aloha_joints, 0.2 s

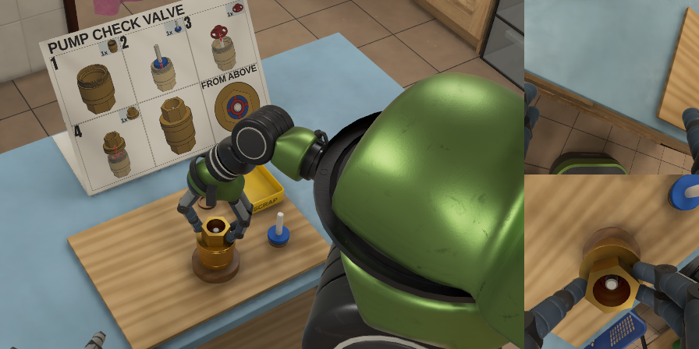R joints -11 10 84 17 -58 153, 579 -92 113, 0 0 -100, -82 -57 0, 40, tips 0 -30 146, 12 27 147, -12 27 147. L joints 26 -1 84 67 -85 54, 533 256 101, 53 -27 -81, 6 -93 35, 126, tips 0 75 145, 12 -74 147, -12 -74 147. Torso joints 829. Camera -38 517 1128, 46 -53 -71, -73 -68 4
[0.453, -0.018, 1.469, 1.175, -1.479, 0.935, 1.00, 0.000, 0.075, 0.145, 0.012, -0.074, 0.147, -0.012, -0.074, 0.147, -0.199, 0.175, 1.474, 0.300, -1.012, 2.662, 0.32, 0.000, -0.030, 0.146, 0.012, 0.027, 0.147, -0.012, 0.027, 0.147, 0.829]

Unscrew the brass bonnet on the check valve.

[0.453, -0.018, 1.470, 1.174, -1.479, 0.935, 1.00, 0.000, 0.075, 0.145, 0.012, -0.074, 0.147, -0.012, -0.074, 0.147, -0.198, 0.175, 1.473, 0.301, -1.011, 2.660, 0.18, 0.000, -0.017, 0.141, 0.012, 0.020, 0.144, -0.012, 0.020, 0.144, 0.829]
